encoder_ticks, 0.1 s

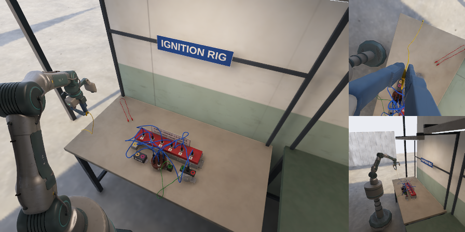R joints -13 29 92 -1 55 122, 609 131 387, 7 0 -100, 95 -32 7, 8. Torso joints 330. Base. Camera -141 -449 1179, 70 5 -71, 9 -100 2
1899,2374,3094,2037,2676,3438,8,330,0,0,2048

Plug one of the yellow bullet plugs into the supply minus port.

1913,2379,3155,1992,2632,3456,0,330,0,0,2048
